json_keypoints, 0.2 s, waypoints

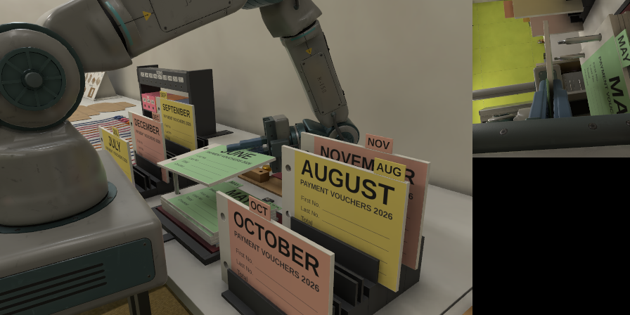R 407 157 134, -90 42 -12, 10 -6 -99, 6. Base. Camera 73 -509 364, 43 85 -31, 88 -47 -5
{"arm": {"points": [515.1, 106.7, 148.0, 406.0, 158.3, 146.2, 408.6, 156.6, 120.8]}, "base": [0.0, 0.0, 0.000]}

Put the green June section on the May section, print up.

{"arm": {"points": [513.9, 106.8, 138.1, 405.1, 158.2, 133.7, 407.1, 156.8, 113.6]}, "base": [0.1, 0.0, 0.000]}
